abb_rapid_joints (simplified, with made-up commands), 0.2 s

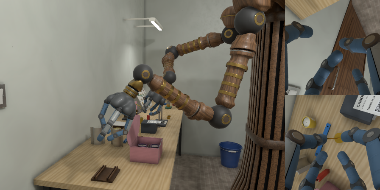R joints 27 79 -121 118 35 -91 -50, 611 -100 196, 52 -26 -81, -73 36 -58, 39, tips 0 -29 179, 37 0 179, 0 29 179, -30 0 179. L joints 31 12 -2 113 0 -89 -13, 662 558 239, 51 28 -82, -81 -17 -56, 0, tips 0 33 179, 65 0 179, 0 13 156, -85 0 179. Torso joints 524. Base. Camera 321 1361 514, 22 -97 -14, -97 -22 0
T_ROB_R: MoveAbsJ [27.2,78.8,-121.5,118.1,35.2,-91.1,-49.8], v10, fine, tool0;
T_ROB_R: g_MoveTo 39.0;
T_ROB_R: Set_thumb [0.0,-29.2,179.0];
T_ROB_R: Set_index [36.9,0.1,179.1];
T_ROB_R: Set_middle [0.1,29.4,178.9];
T_ROB_R: Set_ring [-29.5,0.0,179.3];
T_ROB_L: MoveAbsJ [30.6,11.8,-2.0,112.8,0.4,-89.1,-13.4], v10, fine, tool0;
T_ROB_L: g_MoveTo 0.0;
T_ROB_L: Set_thumb [0.0,32.5,178.6];
T_ROB_L: Set_index [64.9,0.4,179.0];
T_ROB_L: Set_middle [0.1,13.2,156.3];
T_ROB_L: Set_ring [-84.5,-0.1,178.8];
Set_torso [524.1];
Set_base [0.0,0.0,0.0];

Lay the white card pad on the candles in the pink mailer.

T_ROB_R: MoveAbsJ [33.6,79.6,-123.2,117.8,30.6,-84.7,-50.0], v300, fine, tool0;
T_ROB_R: g_MoveTo 34.8;
T_ROB_R: Set_thumb [0.0,-29.0,178.9];
T_ROB_R: Set_index [33.4,0.1,178.5];
T_ROB_R: Set_middle [0.1,27.4,178.4];
T_ROB_R: Set_ring [-27.5,0.0,178.3];
T_ROB_L: MoveAbsJ [30.6,11.8,-2.0,112.8,0.4,-89.2,-13.3], v10, fine, tool0;
T_ROB_L: g_MoveTo 0.5;
T_ROB_L: Set_thumb [0.0,32.6,178.6];
T_ROB_L: Set_index [65.0,0.4,178.9];
T_ROB_L: Set_middle [0.1,12.7,156.7];
T_ROB_L: Set_ring [-84.1,-0.1,179.0];
